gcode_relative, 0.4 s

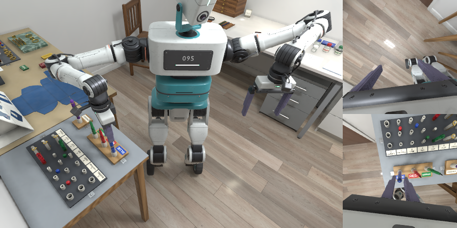R 370 -327 149, 0 0 -100, -87 -50 0, 29. L 327 295 242, 0 0 -100, 0 -100 0, 128. Base. Camera 919 -120 831, -70 6 -71, 4 100 4

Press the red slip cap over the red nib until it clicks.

T1 G91 G1 X2.9 Y-23.6 Z33.1
